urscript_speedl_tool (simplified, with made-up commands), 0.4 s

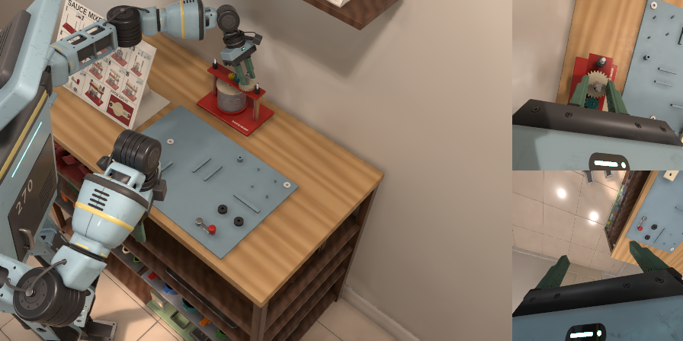R -184 1053 734, 0 100 1, 15 -1 99, 110. L 34 1275 1437, 33 91 -27, -64 0 -77, 32. Base. Camera 1450, 4 77 63, 100 -5 0

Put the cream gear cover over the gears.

right: speedl(in_tool([0.000, 0.000, 0.000, 0.00, 0.00, 0.00]), a=5)
right: rq_move(0)
left: speedl(in_tool([0.052, 0.002, -0.113, -0.01, 0.00, 0.02]), a=5)
left: rq_move(98)
set_base([0.000, 0.000, 0.000])
